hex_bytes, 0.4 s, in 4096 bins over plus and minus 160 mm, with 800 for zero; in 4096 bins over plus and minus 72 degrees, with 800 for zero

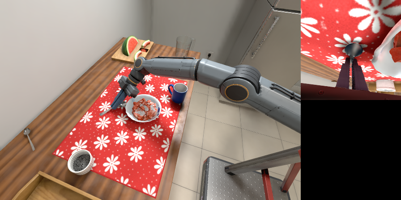R -182 613 484, -59 71 -39, 54 -1 -84, 7. Camera 636, 2 75 66, 100 -3 0

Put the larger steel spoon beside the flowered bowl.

73F80575082880E828F52
